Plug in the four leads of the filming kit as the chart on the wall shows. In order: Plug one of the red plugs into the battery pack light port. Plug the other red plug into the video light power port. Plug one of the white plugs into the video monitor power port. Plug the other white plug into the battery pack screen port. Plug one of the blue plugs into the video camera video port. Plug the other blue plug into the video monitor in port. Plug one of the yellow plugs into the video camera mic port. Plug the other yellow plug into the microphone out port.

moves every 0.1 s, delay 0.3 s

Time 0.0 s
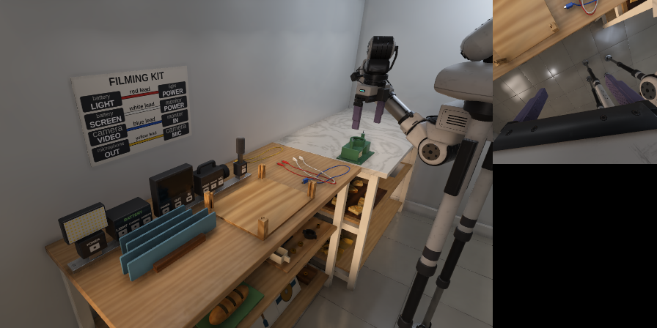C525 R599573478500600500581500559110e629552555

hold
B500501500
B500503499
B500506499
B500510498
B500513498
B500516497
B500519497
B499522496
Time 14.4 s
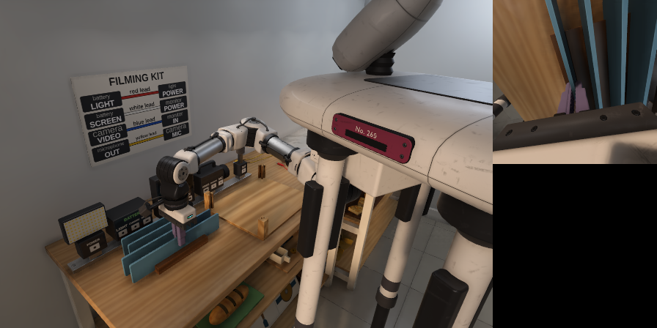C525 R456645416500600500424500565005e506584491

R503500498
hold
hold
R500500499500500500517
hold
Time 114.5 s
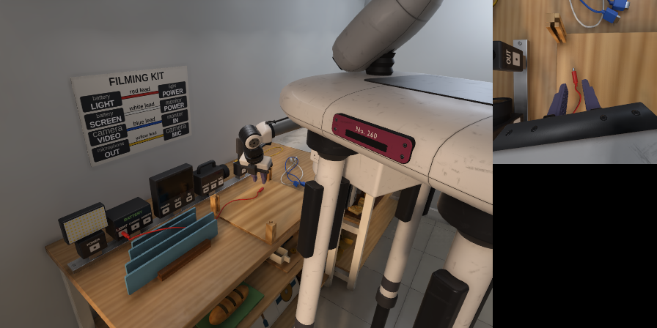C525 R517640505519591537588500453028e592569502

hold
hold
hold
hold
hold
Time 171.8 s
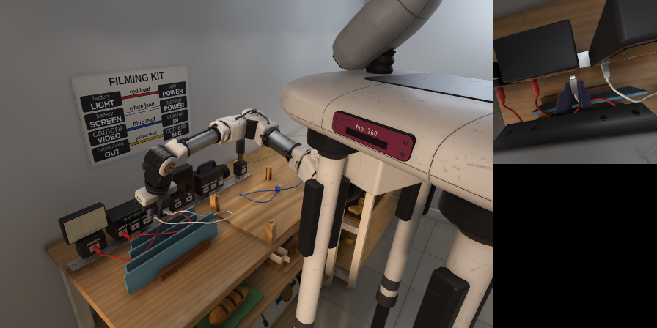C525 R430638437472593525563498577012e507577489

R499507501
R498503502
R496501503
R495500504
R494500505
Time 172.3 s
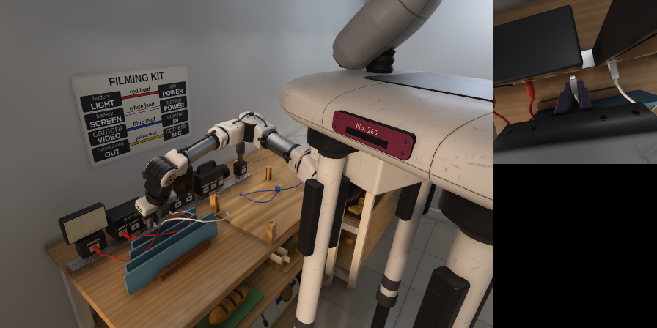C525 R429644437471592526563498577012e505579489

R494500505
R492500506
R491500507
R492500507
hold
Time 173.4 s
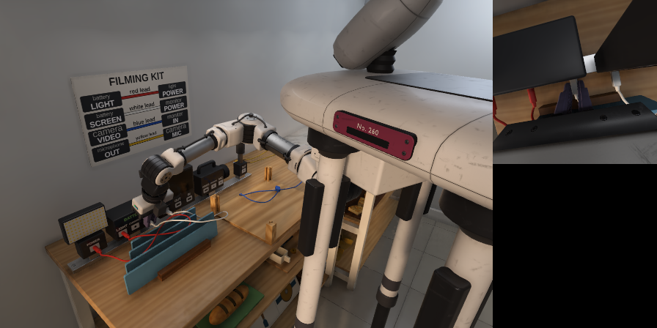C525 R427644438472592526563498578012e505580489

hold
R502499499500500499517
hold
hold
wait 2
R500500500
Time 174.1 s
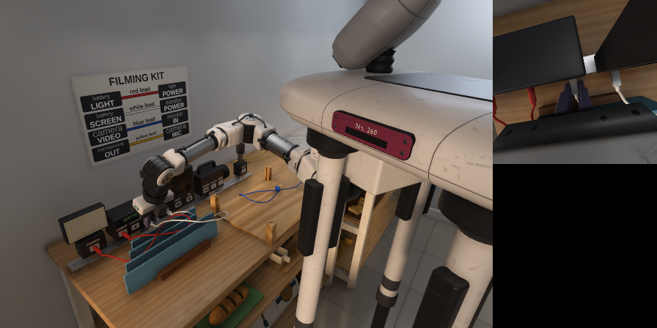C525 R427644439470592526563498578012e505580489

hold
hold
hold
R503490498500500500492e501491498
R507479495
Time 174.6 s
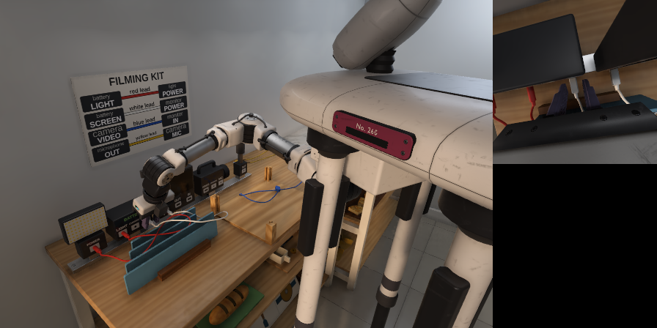C525 R427644438471592526563498578029e505580489

R512467492500501500500
R517464493501502500500
R526471506502504499500e516480506
R535483521502507498500e526483513
R540494533502509497500e534489520
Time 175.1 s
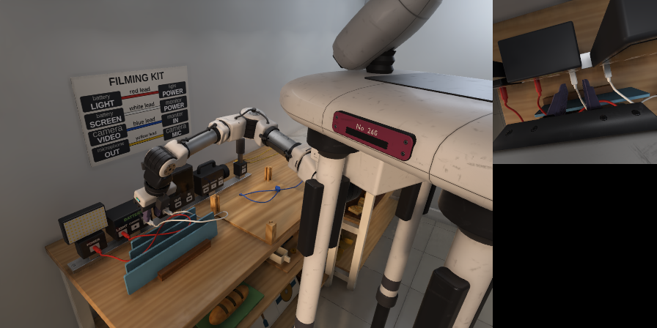C525 R430634436471592526564498577029e506575489

R543499538503510497500e538493521
R544500540503511497500e540494520
R545501540503511497500e542495518
R545500540503511496500e543495516
R545501540503511496500e545496514
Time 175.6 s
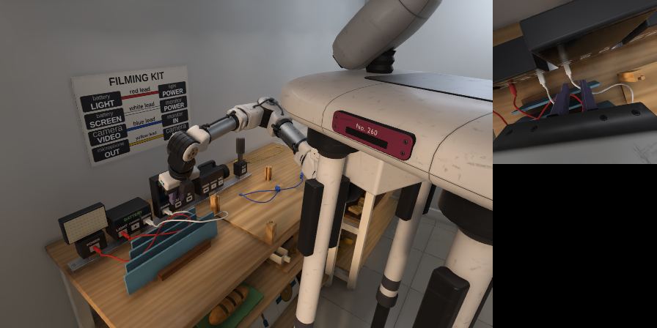C525 R449628449478591534573493568021e520568496

R544500539503510496500e547496512
R544500539502510496500e549497510
R545500539502511496500e549498507
R545500539502511496500e550499504
R544500538503511496500e550499502
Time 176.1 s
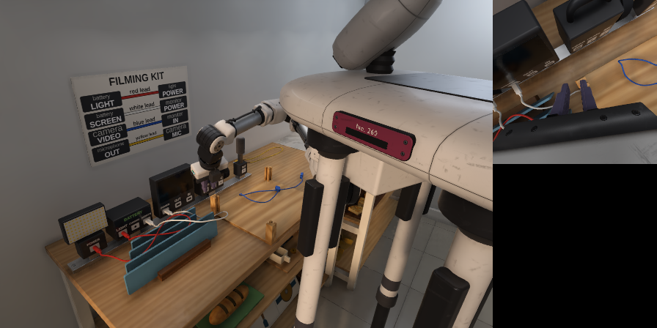C525 R473627469490591541584486552021e543566504

R544500538502511496500e550501499
R545500538502510496500e550500495
R545500538502510496500e549500492
R544499538502511496500e546500490
R544499538502511496500e544501488
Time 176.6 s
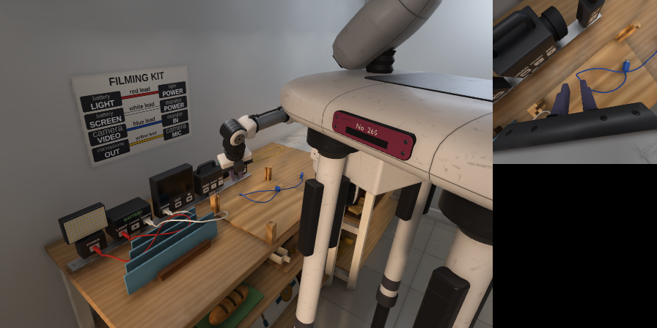C525 R496627490504589545591479535021e570566506

R545500538501511496500e542501485
R545500538501510496500e539502484
R544499538501510496500e535500483
R544499537501511496500
R544499537501511496500
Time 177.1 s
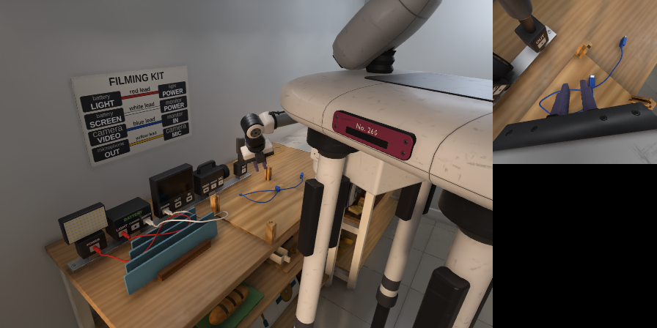C525 R519627509518588545595472516021e594566501

R544500537501510495500e523499485
R544500537501510495500e520498486
R543500536501511496500e516500488
R538509531500511496500e511505494
R531520525500510496500e505509500
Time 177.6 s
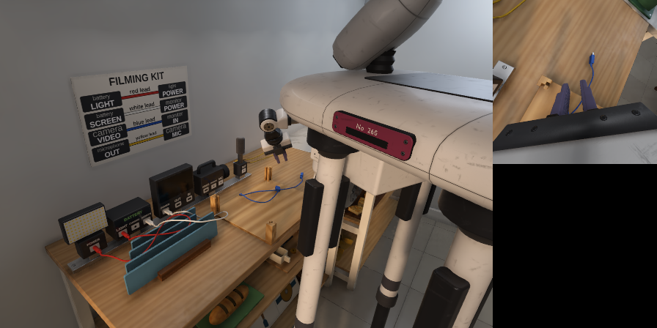C525 R542627529533585541593464499021e611567492

R522531518500508497500e501514505
R516537512500506498500e499517507
R511532508500504498500
R508521506
R504510503
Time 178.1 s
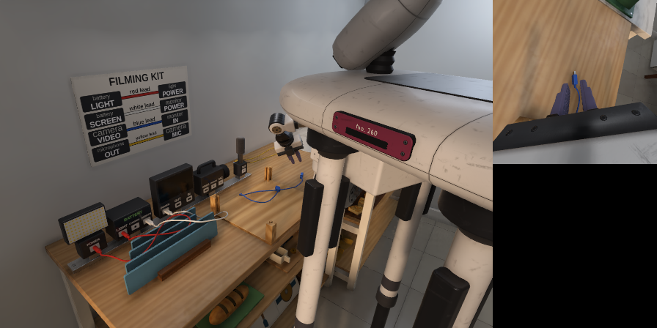C525 R559637542545583534589459483021e615570490

hold
hold
hold
hold
hold
hold
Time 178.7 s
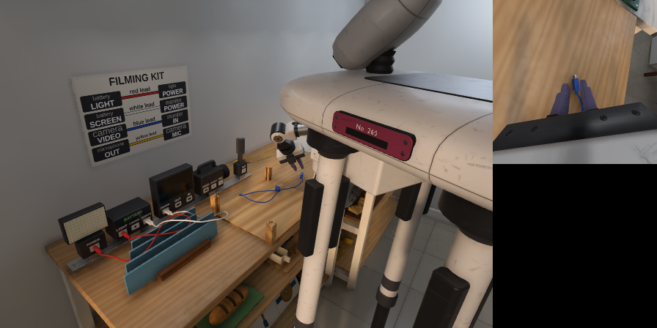C525 R562644544547582533588457481021e616575492

R500502501500504500500
R501504501500507500500
R501509501500508500500
R501513501500507500500
R500514501
R500513500
R502509499
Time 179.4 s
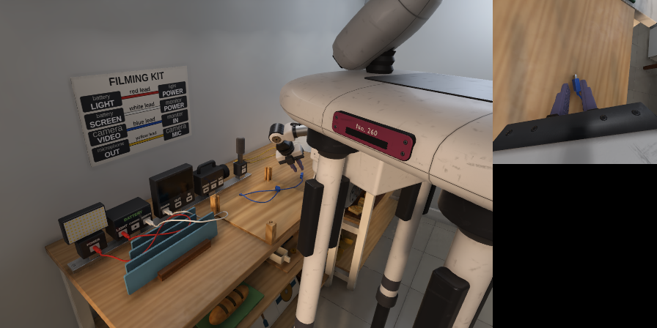C525 R562647545549582529586457473021e614577493

R505505498
R508504497e507498495
R510505496500500501500e509498493
R509506497500500502500e509500493
R507507498500500504500
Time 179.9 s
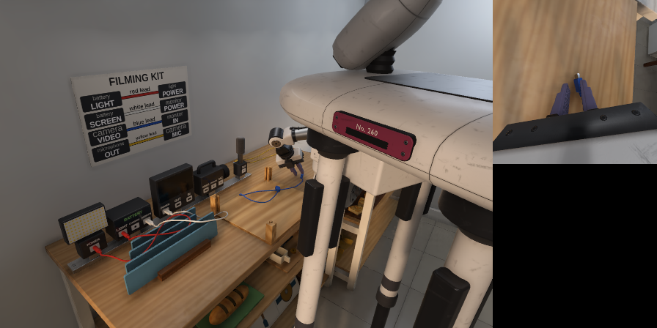C525 R563651544550582528586457471021e614580494

R503506499502500508500
R503504499504500512497
R503503498506500516500
R503504498506500518496
R503505498506500517500
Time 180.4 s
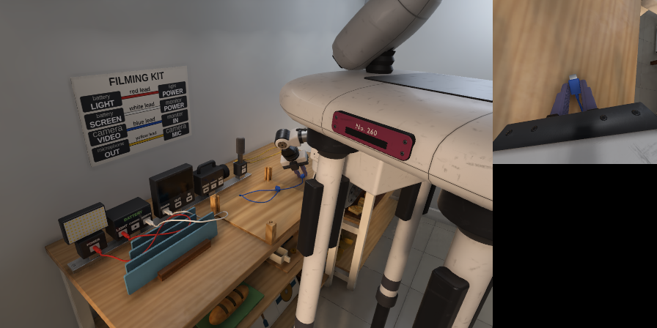C525 R567653543544585530588464470021e619580490

R503505499505500515500e525514473
R502504499503500512500
R502503499502500508500
R501503499501500504500
hold
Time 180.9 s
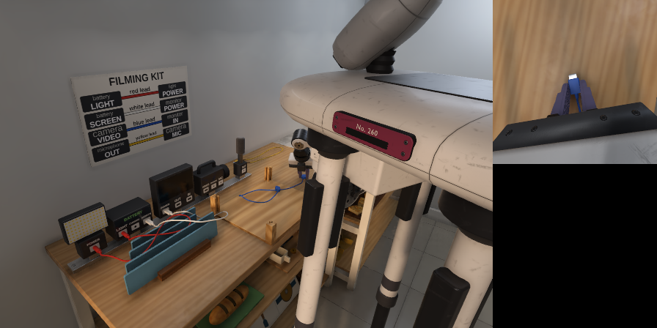C525 R568654543519590539595494468019e634587477

hold
R501503500499501500490
R501503500499501500490
R501503499499500500490
hold
hold
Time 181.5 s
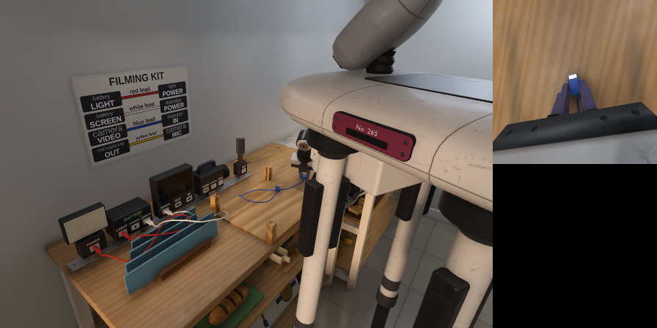C525 R568654542513590541595501468019e637590473

hold
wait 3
R500492500
R499480499
R495465498499499499500e498479500
R490455495500496499500e497474499
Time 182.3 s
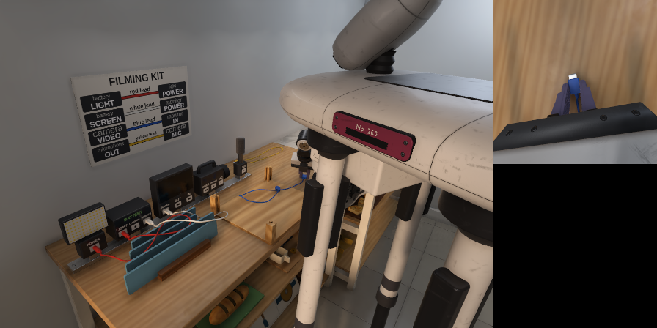C525 R568654542513590541595501468019e637590472

R482450492501494499500e494473501
R476451490501492500500e492476503
R471453488501490500500e490477505
R469455486501489499500e489477506
R467461482501489499500e487480508
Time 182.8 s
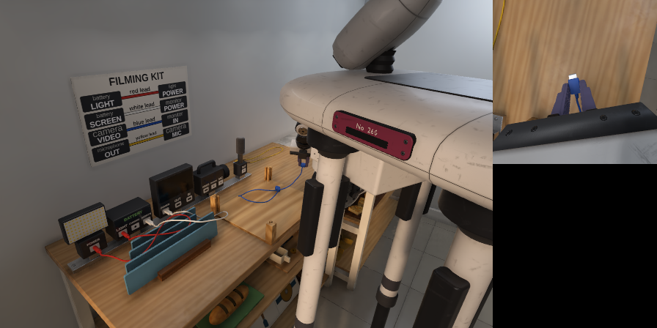C525 R564636540512590542596500472019e636580472

R463466479501487500500e486483509
R460473476501485500500e486487511
R457479473501484500500e483489514
R455484470501483500500e481490516
R453488468500483500500e479491518
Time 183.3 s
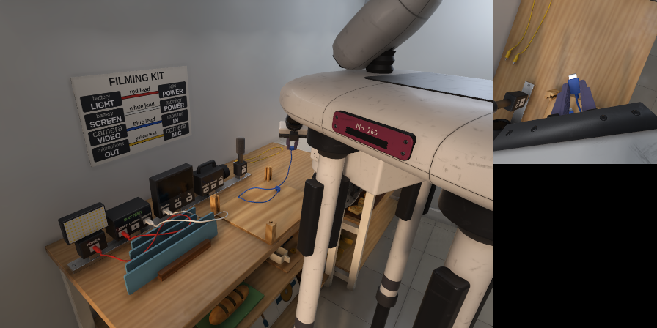C525 R548614532504589545600500492019e630569476

R453492467500482500500e476492519
R452496468500481500500e472504527
R452503468499480500500e468515533
R452510468499479500500e466515531
R452519467499477500500e464510526
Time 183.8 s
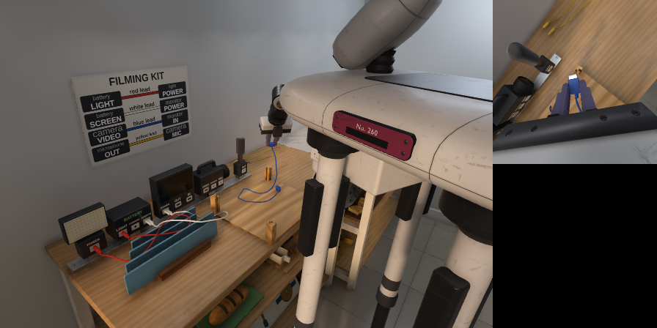C525 R524606517490589546598499522019e619564484

R451525466498476499500e462509525
R452530468498477499500e460511524
R454531471498478499500e460515522
R461530481498483500500e466514516
R470527492498489500500
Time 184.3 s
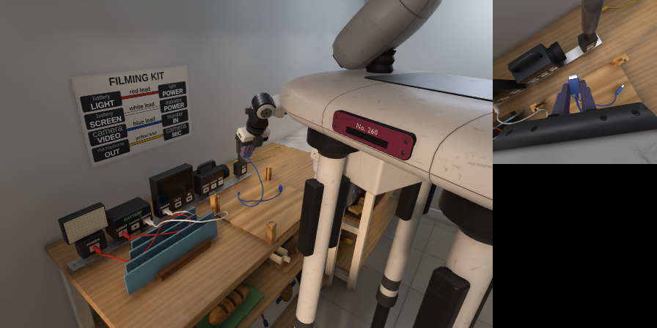C525 R499612499475589537582499558019e601569499

R480521501499494500500
R487515504
R493508504
hold
hold
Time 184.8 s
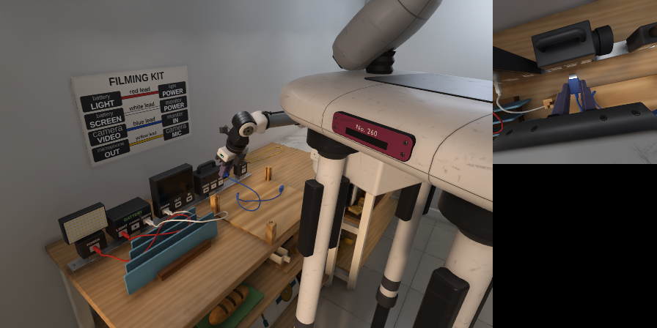C525 R481627491468591527564500577019e584575507

hold
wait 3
R496507497500500501500
R492513493501500502500
R488520490502500503500
R486522489502500504500
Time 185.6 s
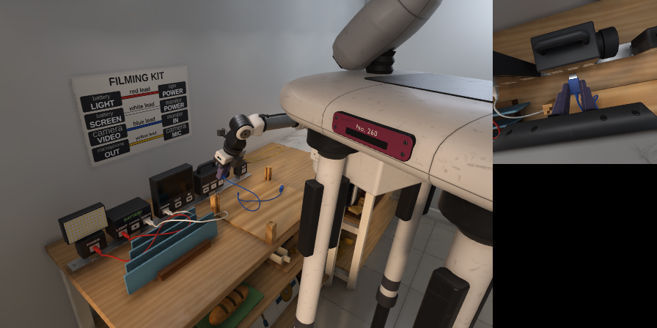C525 R479629492468591527563500577019e583577507

R486522489502500504500e484509505
R487519490501500503500e484507504
R490514494501500502500
R493510499
R495505502
